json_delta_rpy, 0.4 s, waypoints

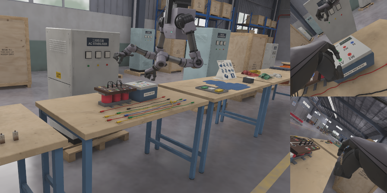R 511 -174 285, 42 43 -80, 61 51 60, 10, tips 15 29 108, 22 64 109, 5 44 75, -11 41 66, -27 38 59. L 293 176 185, -6 -18 -98, -52 85 -13, 10, tips 15 -29 108, 22 -64 110, 5 -44 75, -11 -40 66, -27 -38 59. Base. Camera 953 1988 552, -32 -91 -26, -95 31 7

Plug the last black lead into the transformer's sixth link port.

{"right": {"position": {"x": 0.2, "y": -0.3, "z": -0.2}, "rotation": {"roll": 0.0, "pitch": 0.0, "yaw": -0.1}, "thumb": {"thumb_x": -0.1, "thumb_y": 0.1, "thumb_z": 0.0}, "index": {"index_x": 0.1, "index_y": -0.1, "index_z": 0.0}, "middle": {"middle_x": 0.0, "middle_y": -0.5, "middle_z": 0.4}, "ring": {"ring_x": -0.2, "ring_y": 0.0, "ring_z": 0.1}, "little": {"little_x": -0.3, "little_y": -0.1, "little_z": 0.1}}, "left": {"position": {"x": -132.7, "y": -5.8, "z": -75.6}, "rotation": {"roll": -0.6, "pitch": 17.2, "yaw": 8.0}, "thumb": {"thumb_x": 0.2, "thumb_y": -0.6, "thumb_z": -0.6}, "index": {"index_x": -0.5, "index_y": -0.1, "index_z": 0.0}, "middle": {"middle_x": 0.0, "middle_y": 0.2, "middle_z": 0.2}, "ring": {"ring_x": 0.0, "ring_y": -0.6, "ring_z": 0.4}, "little": {"little_x": 0.6, "little_y": 0.5, "little_z": -0.2}}}
